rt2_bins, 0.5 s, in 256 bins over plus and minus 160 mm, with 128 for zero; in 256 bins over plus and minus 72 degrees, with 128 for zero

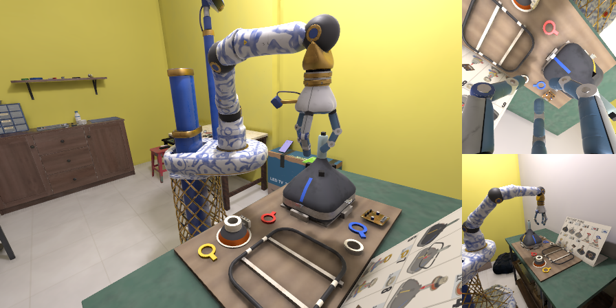R 370 -445 262, -1 1 -100, 44 90 1, 41, tips 0 -33 146, 23 13 146, -23 13 146. Base. Camera 293 -995 435, -22 92 -32, 97 22 -6

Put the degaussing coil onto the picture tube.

0 132 89 56 128 128 115 184 128 128 129 135 132 131 121 132 131 128 128 128
